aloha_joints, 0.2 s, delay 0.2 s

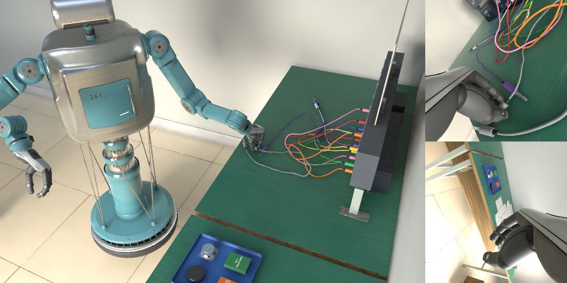R joints 33 66 -24 131 46 -68 -7, 484 -316 226, 38 -37 -85, 69 72 -1, 24, tips 15 27 124, 21 67 125, 4 66 125. L joints 16 22 15 90 -22 -105 82, 369 544 17, -7 2 -100, 31 -95 -4, 11, tips 14 -31 126, 21 -57 126, 4 -56 126. Torso joints 292. Base. Camera 1551 -128 1114, -73 29 -62, 40 91 -4
[0.274, 0.376, 0.266, 1.576, -0.380, -1.836, 1.435, 0.11, 0.014, -0.031, 0.126, 0.021, -0.057, 0.126, 0.004, -0.056, 0.126, 0.570, 1.158, -0.421, 2.283, 0.807, -1.186, -0.125, 0.25, 0.015, 0.027, 0.124, 0.021, 0.067, 0.125, 0.004, 0.066, 0.125, 0.292, 0.000, 0.000, 0.000]

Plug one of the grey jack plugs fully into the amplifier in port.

[0.274, 0.375, 0.262, 1.567, -0.383, -1.835, 1.437, 0.00, 0.017, -0.055, 0.117, 0.020, -0.044, 0.121, 0.004, -0.051, 0.122, 0.573, 1.156, -0.421, 2.283, 0.806, -1.189, -0.125, 0.25, 0.015, 0.027, 0.124, 0.021, 0.067, 0.125, 0.004, 0.066, 0.125, 0.292, 0.000, 0.000, 0.000]
